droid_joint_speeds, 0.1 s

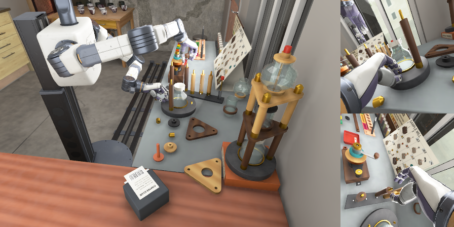R joints 107 12 -105 81 84 -52 44, 621 74 223, 0 1 -100, 85 53 1, 39, tips 15 20 124, 24 74 125, 6 74 125, -10 40 66, -22 39 60. L joints 45 15 -92 113 -29 -92 102, 479 -68 47, 59 -23 -77, -81 -13 -58, 4, tips 16 -38 124, 24 -56 126, 6 -56 125, -10 -40 66, -22 -39 60. Torso joints 638. Base. Camera 425 -1056 710, 7 79 -61, 100 -9 0

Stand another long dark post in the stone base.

[-0.11, -0.04, -0.09, 0.05, -0.19, 0.05, 0.13, 0.59, 0.000, 0.000, 0.000, 0.000, 0.000, 0.000, 0.000, 0.000, 0.000, 0.000, 0.000, 0.000, 0.000, 0.000, 0.000, 0.00, 0.00, 0.00, 0.00, 0.00, 0.00, 0.00, 0.80, 0.000, 0.000, 0.000, 0.000, 0.000, 0.000, 0.000, 0.000, 0.000, 0.000, 0.000, 0.000, 0.000, 0.000, 0.000, 0.000, 0.000, 0.000, 0.00]
